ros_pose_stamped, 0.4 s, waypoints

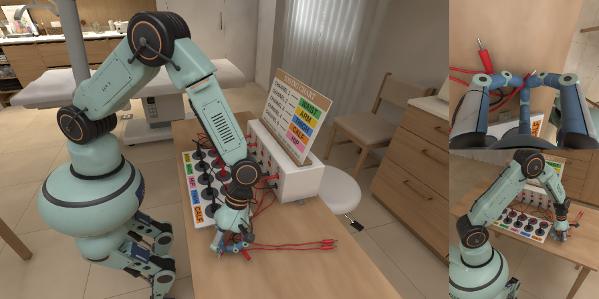R 303 -344 13, -30 -22 -93, -90 38 19, 9, tips 0 -11 132, 10 6 129, -11 8 132. Base. Camera 232 -704 612, 18 80 -57, 97 -24 -2
pose: {position: {x: 0.3033, y: -0.3443, z: 0.0128}, orientation: {x: 0.555, y: -0.810, z: 0.009, w: 0.189}}
gripper: {position: 0.0085}
thumb: {thumb_x: 0.0000, thumb_y: -0.0107, thumb_z: 0.1324}
index: {index_x: 0.0103, index_y: 0.0059, index_z: 0.1292}
middle: {middle_x: -0.0114, middle_y: 0.0084, middle_z: 0.1321}
base: {forward: 0.0000, left: 0.0000, turn_left: 0.000}

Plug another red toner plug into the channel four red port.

pose: {position: {x: 0.3159, y: -0.3309, z: 0.0543}, orientation: {x: 0.555, y: -0.810, z: 0.009, w: 0.189}}
gripper: {position: 0.0000}
thumb: {thumb_x: 0.0000, thumb_y: -0.0077, thumb_z: 0.1303}
index: {index_x: 0.0121, index_y: 0.0074, index_z: 0.1319}
middle: {middle_x: -0.0094, middle_y: 0.0035, middle_z: 0.1301}
base: {forward: -0.0001, left: 0.0001, turn_left: 0.000}
